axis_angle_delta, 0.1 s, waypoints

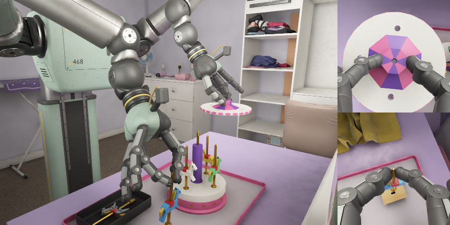R 670 -149 165, 71 -14 -69, -13 -99 6, 1, tips 0 -10 145, 23 78 145, 0 8 146, -23 79 145. L 549 204 243, 56 14 -81, 17 -98 -5, 26, tips 0 24 145, 23 -89 140, 0 -20 146, -23 -77 145. Camera 950 -429 373, -69 68 -23, 70 71 0

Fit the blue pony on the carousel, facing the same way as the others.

right position: -1.4 0.0 -1.0; rotation: -0.05 -0.99 0.10 4.5; gripper: 0.0; thumb: 0.0 0.8 -0.3; index: 0.0 0.0 0.0; middle: 0.0 -1.3 -0.6; ring: 0.0 0.0 0.0
left position: 0.0 0.0 0.0; rotation: -0.60 -0.80 0.07 0.1; gripper: 1.2; thumb: 0.0 -1.1 -0.3; index: 0.0 0.0 0.0; middle: 0.0 1.5 -0.5; ring: 0.0 0.0 0.0
